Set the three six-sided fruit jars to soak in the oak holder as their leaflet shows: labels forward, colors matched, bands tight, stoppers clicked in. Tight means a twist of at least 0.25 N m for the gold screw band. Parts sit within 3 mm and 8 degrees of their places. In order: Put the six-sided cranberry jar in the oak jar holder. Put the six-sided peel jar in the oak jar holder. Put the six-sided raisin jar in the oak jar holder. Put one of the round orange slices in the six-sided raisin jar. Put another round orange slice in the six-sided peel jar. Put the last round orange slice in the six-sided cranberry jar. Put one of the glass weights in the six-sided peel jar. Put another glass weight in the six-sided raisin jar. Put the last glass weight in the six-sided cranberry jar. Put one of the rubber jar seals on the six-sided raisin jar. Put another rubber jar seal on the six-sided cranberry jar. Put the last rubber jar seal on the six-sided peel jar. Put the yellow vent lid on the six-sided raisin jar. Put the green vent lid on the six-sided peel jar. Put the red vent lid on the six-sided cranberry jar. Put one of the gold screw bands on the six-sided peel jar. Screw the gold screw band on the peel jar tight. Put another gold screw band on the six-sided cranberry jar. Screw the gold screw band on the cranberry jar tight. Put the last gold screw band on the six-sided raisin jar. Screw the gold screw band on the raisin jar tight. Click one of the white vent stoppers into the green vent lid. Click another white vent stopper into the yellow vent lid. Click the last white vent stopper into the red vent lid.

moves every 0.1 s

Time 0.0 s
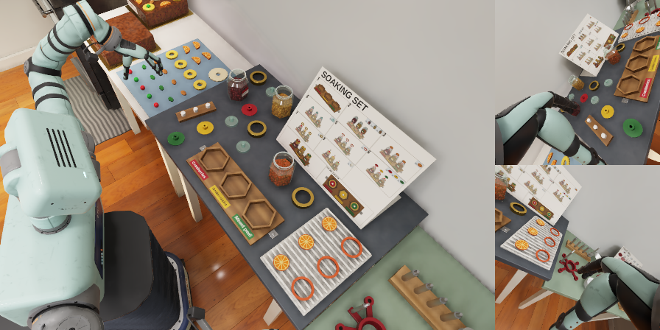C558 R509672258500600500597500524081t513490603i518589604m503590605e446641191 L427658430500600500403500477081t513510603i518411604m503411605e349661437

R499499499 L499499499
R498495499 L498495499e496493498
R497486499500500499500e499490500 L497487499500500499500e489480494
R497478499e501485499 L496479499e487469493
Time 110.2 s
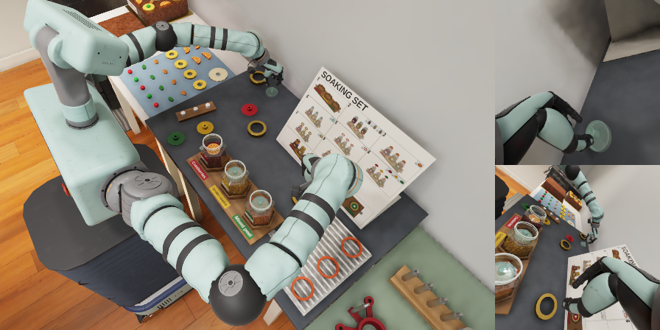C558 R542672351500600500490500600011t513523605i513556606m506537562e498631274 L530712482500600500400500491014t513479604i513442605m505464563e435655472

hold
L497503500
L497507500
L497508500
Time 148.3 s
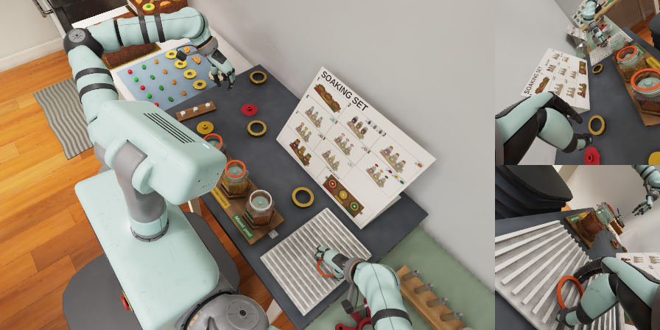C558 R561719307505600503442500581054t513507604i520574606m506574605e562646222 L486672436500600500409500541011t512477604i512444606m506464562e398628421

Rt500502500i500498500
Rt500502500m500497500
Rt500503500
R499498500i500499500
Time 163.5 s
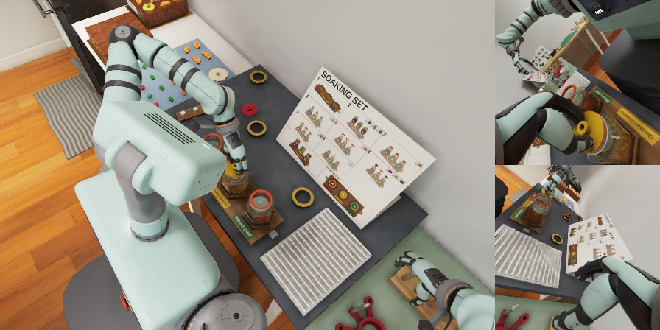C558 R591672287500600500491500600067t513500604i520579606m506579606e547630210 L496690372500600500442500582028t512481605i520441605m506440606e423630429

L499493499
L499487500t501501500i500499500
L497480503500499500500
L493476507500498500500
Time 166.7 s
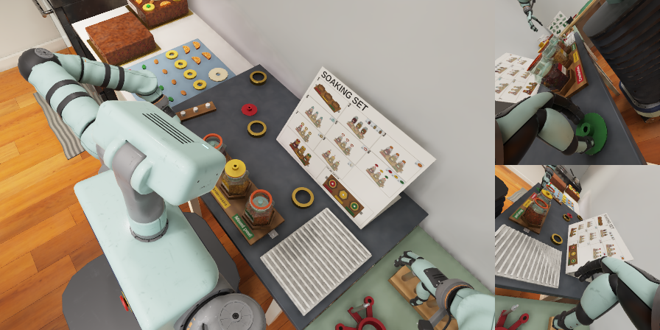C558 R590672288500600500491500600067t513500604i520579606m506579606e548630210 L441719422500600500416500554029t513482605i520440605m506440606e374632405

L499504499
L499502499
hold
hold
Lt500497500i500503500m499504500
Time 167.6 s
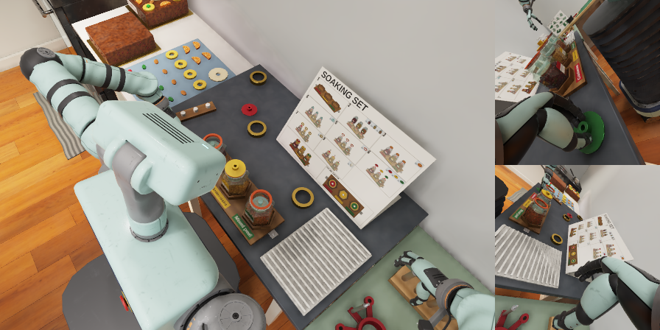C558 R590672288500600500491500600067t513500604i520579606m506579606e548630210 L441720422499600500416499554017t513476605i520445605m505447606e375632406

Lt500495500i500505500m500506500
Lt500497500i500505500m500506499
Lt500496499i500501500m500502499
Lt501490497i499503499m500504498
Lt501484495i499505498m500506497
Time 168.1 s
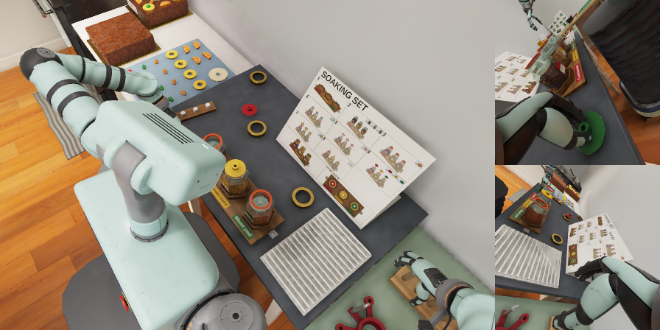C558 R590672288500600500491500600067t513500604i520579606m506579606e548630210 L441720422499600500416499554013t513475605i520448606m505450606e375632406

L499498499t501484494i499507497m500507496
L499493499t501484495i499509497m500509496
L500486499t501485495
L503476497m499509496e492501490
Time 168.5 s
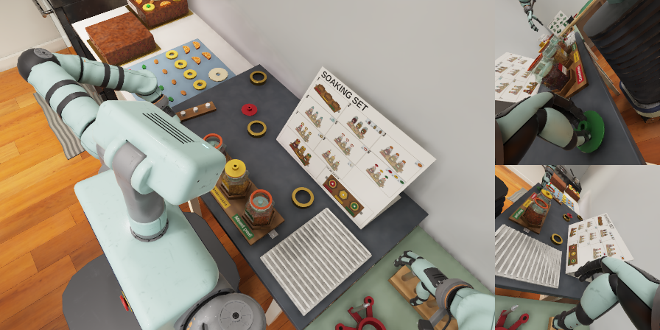C558 R590672288500600500491500600067t513500604i520579606m506579606e548630210 L441718422499600500416499554011t513473604i521449605m506450606e374631404

L507467495
L516462489
L525459483
L530458481
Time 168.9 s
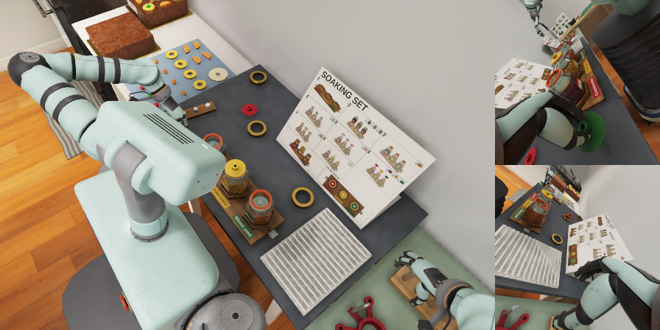C558 R590672288500600500491500600067t513500604i520579606m506579606e548630210 L448702417499600501416499554011t513473604i521449605m505450605e371630400

L531458480499500499500
L534462478
L537469476
L541479473
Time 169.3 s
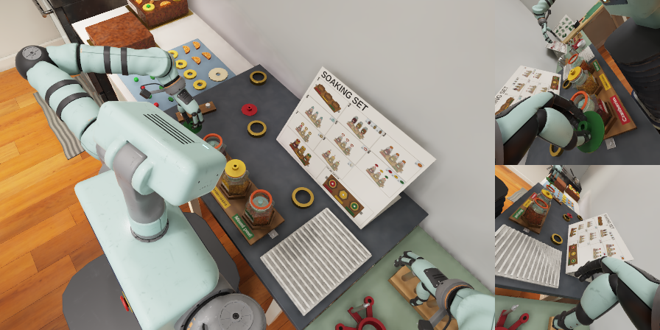C558 R590672288500600500491500600067t513500604i520579606m506579606e548630210 L463686408499600500416499554011t513473604i521449605m505450605e376629405

L545488470
L547493469
L547493468
L544493466e552499528
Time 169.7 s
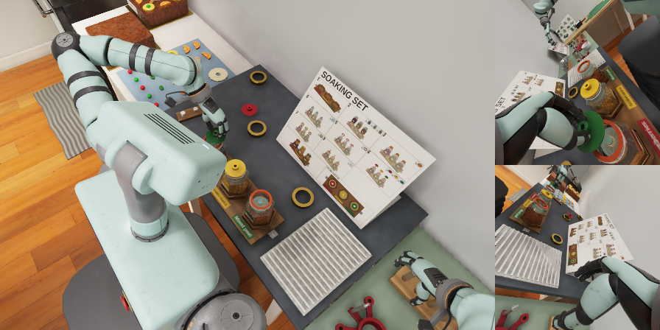C558 R591672288500600500491500600067t513500604i520579606m506579606e548630210 L483682395499600500416499554011t513473604i521449605m505450605e394629420

L541494463
L538495459
L535497456
L531499453
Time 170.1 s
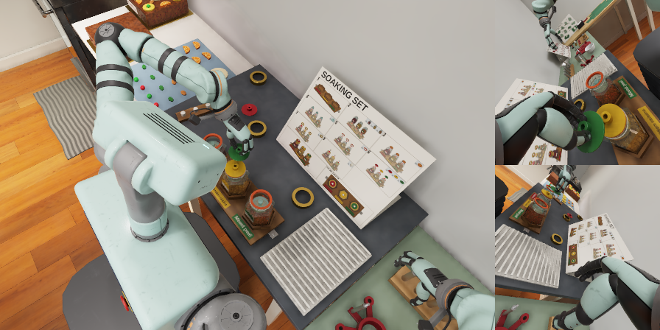C558 R590672288500600500491500600067t513500604i520579606m506579606e548630210 L500681378499600500416499554011t513473604i521449605m505451605e419628428

L527500450
L522501450
L518503452e556492489
L514506459e548494487
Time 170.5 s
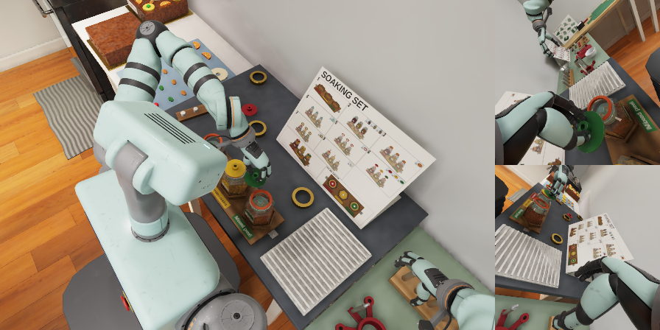C558 R591672287500600500491500600067t513500604i520579606m506579606e547629209 L511682357499600500416499554011t513473604i521449605m505451605e445624425

L510507468
L505509479
L502508489
L500505496
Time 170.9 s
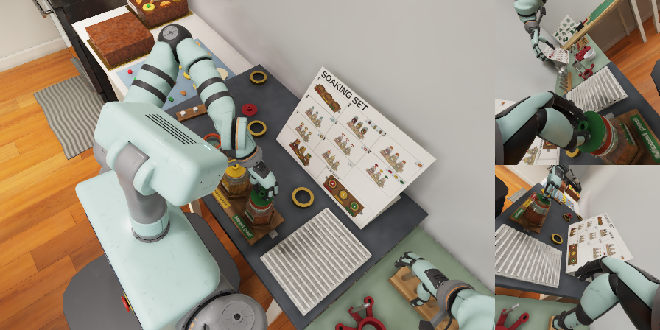C558 R591672287500600500491500600067t513500604i520579606m506579606e547630210 L515686347499600500416500554011t513473604i521449605m505451605e457625421

hold
hold
hold
hold
L498499500
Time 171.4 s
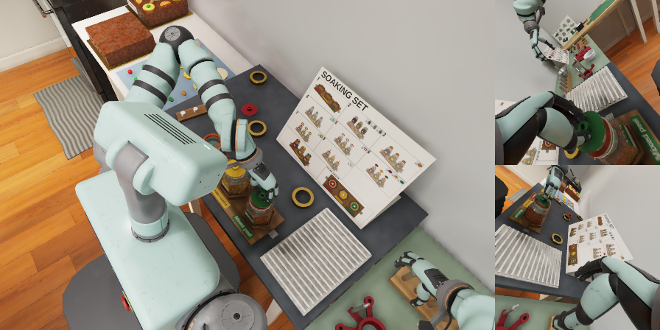C558 R591672287500600500491500600067t513500604i520579606m506579606e547630209 L515687347500600500416500554011t513473604i521449605m505450605e458625421

L498499501
hold
hold
hold
L498501501
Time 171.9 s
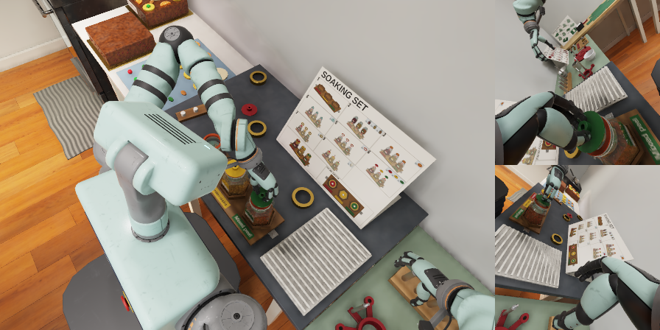C558 R591672287500600500491500600067t513500604i520579606m506579606e547630209 L515687347500600500416500554011t513473604i521449605m505450605e458625422

L498503501
L498505501i497509497m500507497
L498506500
L498505500
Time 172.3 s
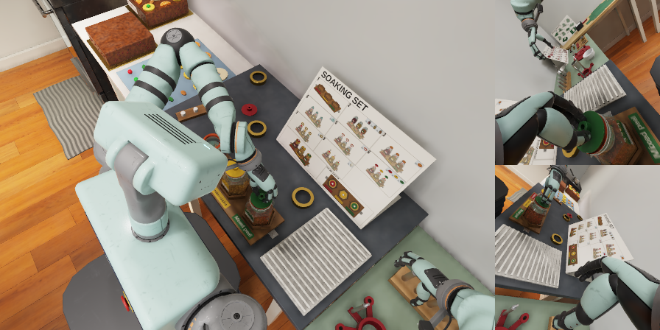C558 R591672287500600500491500600067t513500604i520579606m506579606e547630209 L514690348500600500416500554011t513473604i520448605m505450606e458627422

L498503500t501489497i499507498m500506498
Lt500496499i500503499m500502499
Lt500501500i501500500m500499500
Lt500501500i500499500
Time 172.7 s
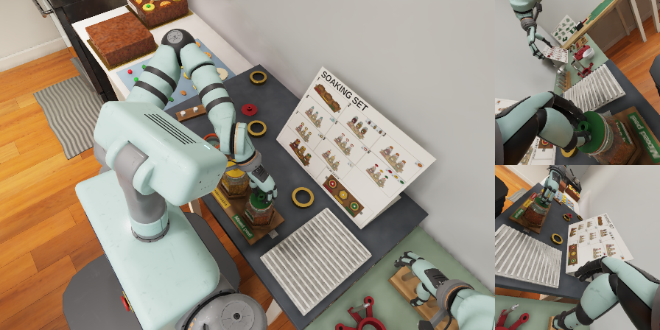C558 R591672287500600500491500600067t513500604i520579606m506579606e547630209 L514690348500600500416500554014t513475605i521448605m505449606e458628422

Lt500501500i500498500m500498500
Lt500502500i499497500m500497500
Lt500505500i500494500m500492500
L499499500t500507500i500493500m500491500
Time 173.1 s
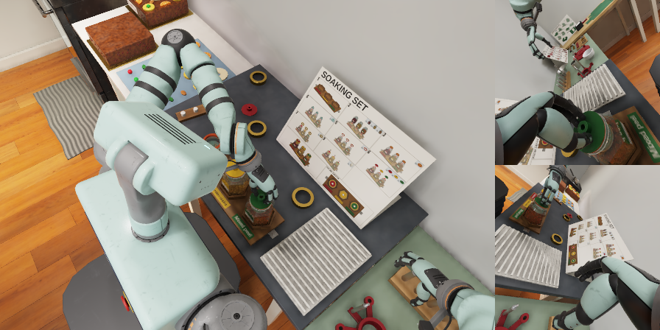C558 R591672287500600500491500600067t513500604i520579606m506579606e547630209 L514690348500600500416500554022t513478605i520443605m505444606e458628422

Lt500504500i500496500m500494500
hold
hold
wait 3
L498493500
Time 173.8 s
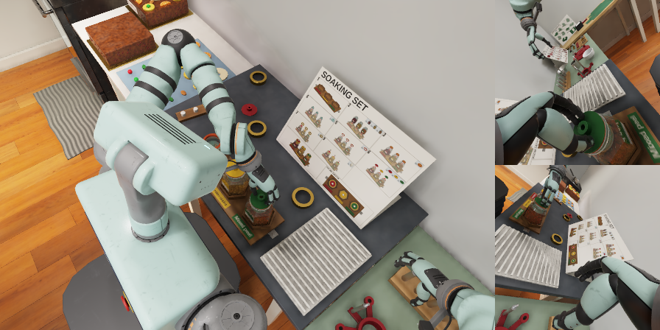C558 R591672287500600500491500600067t513500604i520579606m506579606e547630209 L514690348500600500416500554028t513481605i520440605m505440606e458628422

L498486501t500501500i500499500
L498479505
L498477513
L497487529
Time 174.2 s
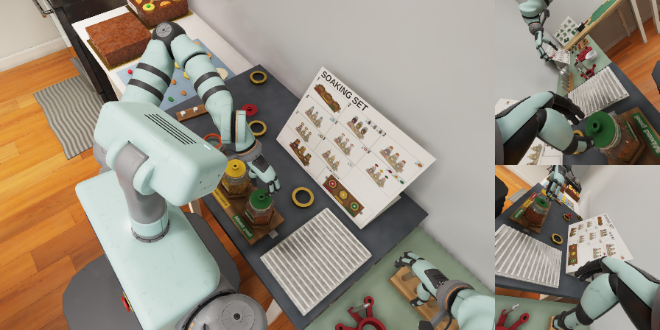C558 R591672287500600500491500600067t513500604i520579606m506579606e547630209 L514682352500600500416500554029t513482605i520440606m505440606e453623422

L496501544
L495508551
L495510552
L495511552
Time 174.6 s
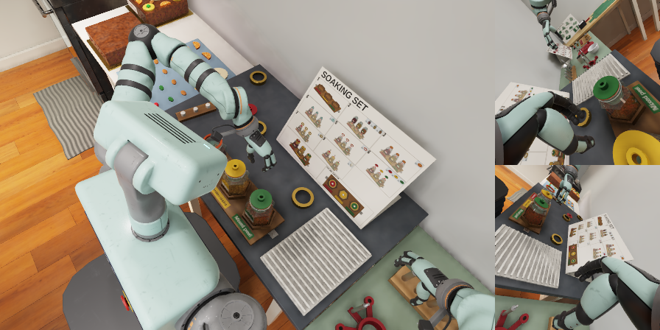C558 R590672288500600500491500600067t513500604i520579606m506579606e547630210 L513686374500600499416501554029t513482605i520439606m505440606e436629428

L495512551
L496513550
L496514551
L496515551
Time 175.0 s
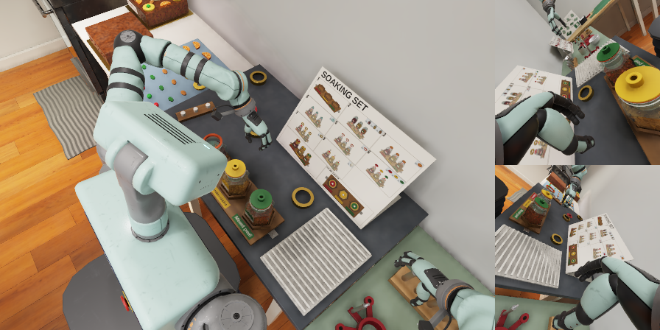C558 R590672287500600500491500600067t513500604i520579606m506579606e547630209 L511693397500600499416501554029t513482605i520439606m505440606e424635430

L496515550
L495515550e494509501
L495515550e497508501
L496514550e502511502
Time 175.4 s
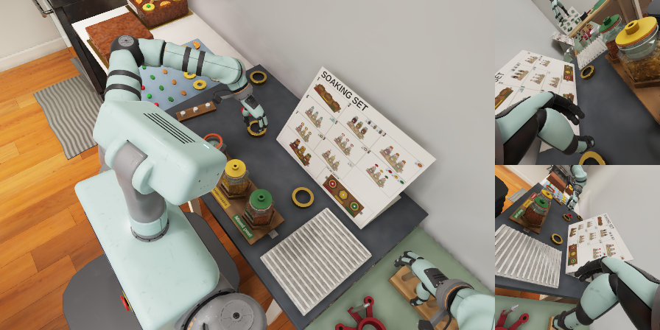C558 R590672288500600500491500600067t513500604i520579606m506579606e547630209 L510700419500600499416500554029t513482605i520439606m505440606e420639431

L496514550e504511502
L496514551
L496514550
L496514547
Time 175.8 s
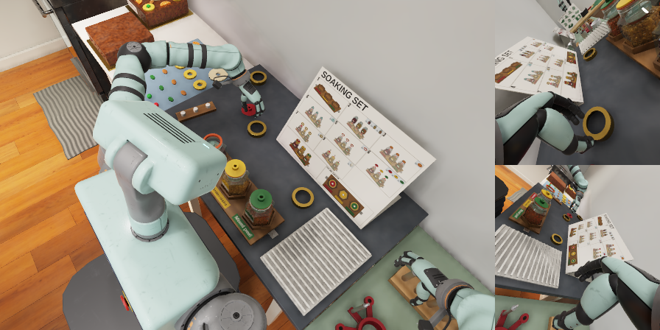C558 R590672288500600500491500600067t513500604i520579606m506579606e547630209 L508707442500600499416501554029t513482605i520439606m505440606e423645432

L496513544
L497513537e515524501
L498512528e514524500
L499511517e513518500
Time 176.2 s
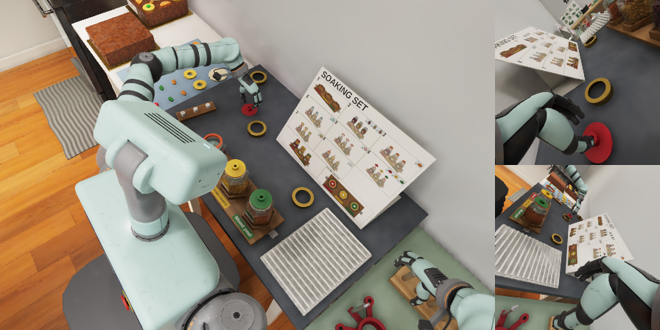C558 R590672288500600500491500600067t513500604i520579606m506579606e547630209 L507713457500600499416501554029t513482605i520439606m505440606e429654432

L499508507e508513500
L499504502
hold
L500499499
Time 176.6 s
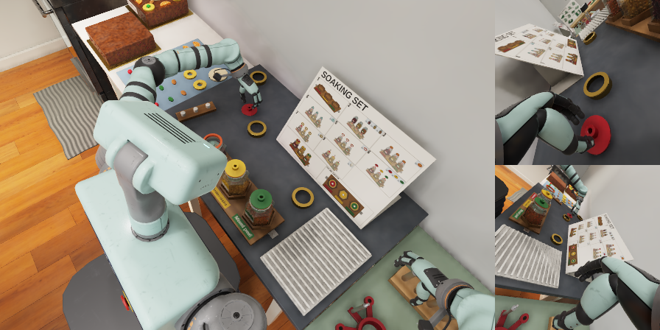C558 R590672288500600500491500600067t513500604i520579606m506579606e547630209 L507715458500600500416500554029t513482605i520439606m505440606e430658432

hold
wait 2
L499498498
L500498498
hold
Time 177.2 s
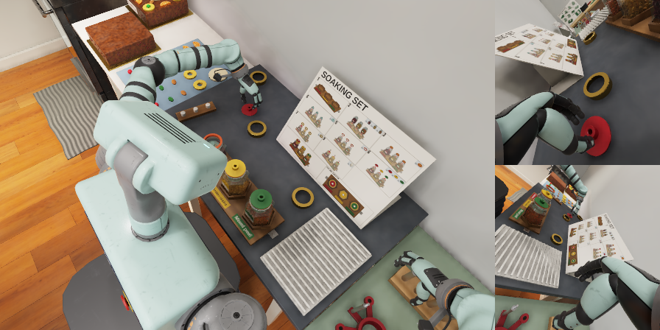C558 R590672288500600500491500600067t513500604i520579606m506579606e547630209 L507715458500600500416500554029t513482605i520439606m505440606e431657432

L499498499
hold
hold
L499503500
L499507500
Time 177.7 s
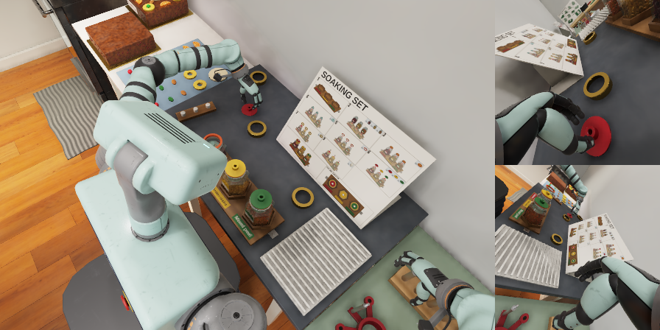C558 R590672288500600500491500600067t513500604i520579606m506579606e547630209 L507715458500600500416500554029t513482605i520439606m505440606e431658432

L499509500e504511499
L499508500e503512499
L499506499
L499503499
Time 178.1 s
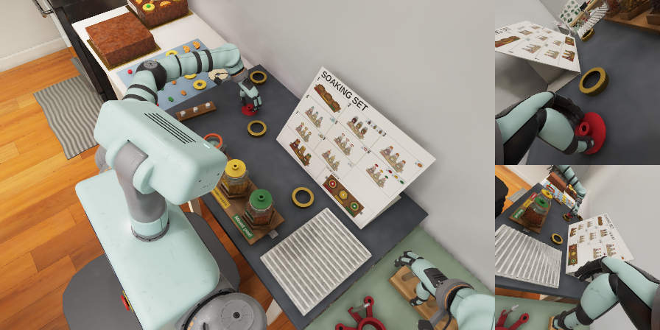C558 R590672288500600500491500600067t513500604i520579606m506579606e547630209 L507720458500600500416500554029t513482605i520439606m505440606e431662432

L499501499
hold
hold
Lt500496500i500504500m500504500
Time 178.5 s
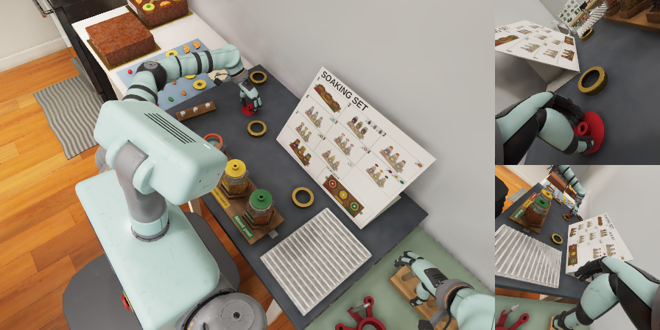C558 R590672288500600500491500600067t513500604i520579606m506579606e547630209 L507720458500600500416500554029t513482605i520440606m505440606e431662432

Lt500494500i500506500m500506500
hold
Lt500495500i500506500m500506500
Lt500496500i500506500m500506500
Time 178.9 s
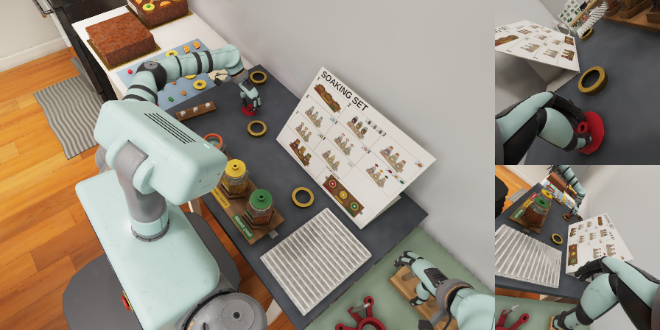C558 R590672288500600500491500600067t513500604i520579606m506579606e547630209 L507720458500600500416500554016t513476605i520446606m505447606e431662432

Lt500495500i500506500m500506500
L499499500t499500500i500507500m500502500
Lt500494498i499503499m500503498
Lt501488496i498504498m500505497
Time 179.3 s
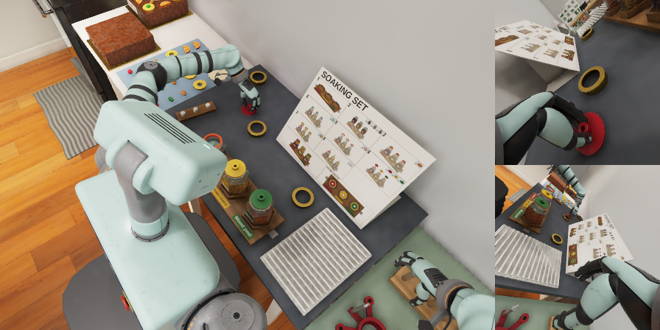C558 R590672288500600500491500600067t513500604i520579606m506579606e547630209 L507720458500600500416500554013t513476605i521450606m505450606e431662432

L499499499t502484495i498504497m500506497
L499498499t501488497i499504498m500505498
L499493499i499505498
L499487499
